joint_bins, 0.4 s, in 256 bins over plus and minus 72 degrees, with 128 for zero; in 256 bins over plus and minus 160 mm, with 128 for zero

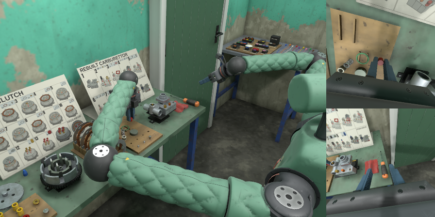R joints 133 74 -116 136 61 -69 -111, 666 -342 1016, 79 -1 -62, -1 -100 0, 48. L joints 95 26 -86 86 -86 96 -120, 858 36 889, 0 0 -100, 0 -100 0, 17. Torso joints 451. Base. Camera 49 835 1626, 52 -68 -52, -79 -61 2

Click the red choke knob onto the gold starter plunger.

128 128 128 128 128 128 128 111 133 122 131 128 133 133 135 0 128 128 128 128
